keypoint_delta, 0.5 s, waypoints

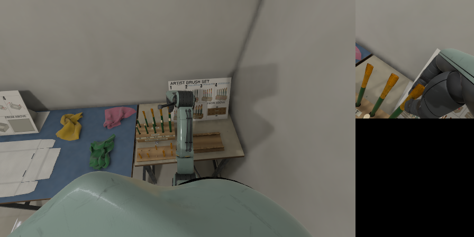R -46 671 552, -14 99 6, -18 -8 98, 0, tips 19 42 149, 22 68 151, 8 53 79, -13 50 70. Base. Head 40 54. Camera 1677, 0 81 58, 100 0 0

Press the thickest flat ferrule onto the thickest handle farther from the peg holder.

R500500500502500487498498512t500492499i499509499m500502505r500499507 B500500499 E499500
